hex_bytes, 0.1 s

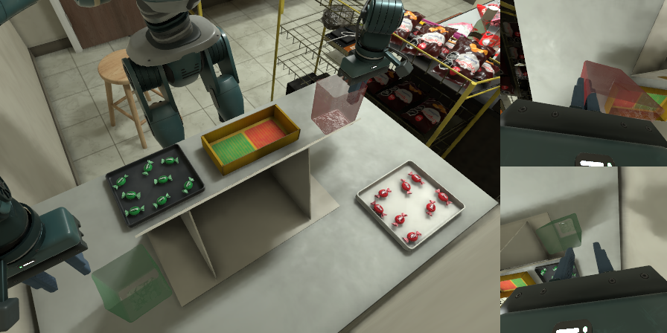R -262 453 134, 0 100 -1, -85 0 -53, 36. L 266 515 592, 0 100 -1, -88 0 -47, 2. Base. Camera 652, 1 81 59, 100 -1 0

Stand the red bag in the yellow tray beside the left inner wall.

800800800800800800AC371B92D7EC7F78137DAF83800800800
